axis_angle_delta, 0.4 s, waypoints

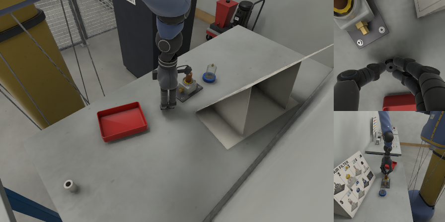R 625 71 33, -1 0 -100, 64 -77 -1, 13, tips 0 -18 176, 15 18 178, -15 17 178. Camera 854 -370 590, -28 56 -78, 87 49 4

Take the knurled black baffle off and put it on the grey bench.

position: 0.0 0.0 -0.8; rotation: -0.44 -0.74 -0.50 0.6; gripper: 0.0; thumb: 0.0 0.8 -0.3; index: 0.0 -0.8 -0.3; middle: 0.0 -0.8 -0.3
